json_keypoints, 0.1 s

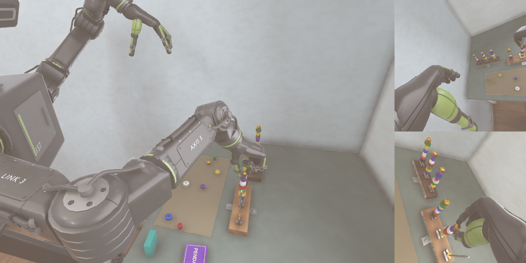R 627 -168 143, 0 0 -100, 99 17 0, 3, tips 13 35 124, 16 61 126, 6 44 77, -10 41 68, -21 40 61. L 425 141 438, 0 0 -100, -100 0 0, 96, tips 15 12 123, 21 -106 124, 4 -106 125, -13 -107 122, -28 -104 102. Base. Camera 393 -632 544, 19 86 -47, 97 -24 -4
{"right": {"points": [626.9, -167.4, 263.4, 615.2, -169.7, 143.4, 638.2, -165.7, 143.4], "thumb": [13.5, 34.5, 124.3], "index": [16.4, 61.3, 125.8], "middle": [6.4, 44.4, 77.4], "ring": [-9.9, 40.8, 68.2], "little": [-21.5, 39.9, 61.3]}, "left": {"points": [425.3, 141.1, 558.2, 367.1, 141.1, 438.3, 483.1, 141.2, 438.1], "thumb": [15.0, 12.0, 123.1], "index": [21.1, -105.6, 124.2], "middle": [4.0, -106.2, 125.3], "ring": [-12.6, -106.9, 121.5], "little": [-28.2, -104.4, 102.2]}, "base": [0.0, 0.0, 0.000]}

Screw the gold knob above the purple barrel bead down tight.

{"right": {"points": [626.8, -167.0, 263.7, 615.4, -169.4, 143.7, 637.7, -165.5, 143.6], "thumb": [16.5, 32.5, 124.3], "index": [15.4, 62.3, 125.8], "middle": [6.4, 44.3, 77.0], "ring": [-9.9, 40.8, 67.5], "little": [-21.3, 39.9, 61.3]}, "left": {"points": [425.2, 141.1, 558.2, 367.0, 140.9, 438.4, 483.0, 141.1, 438.1]}}
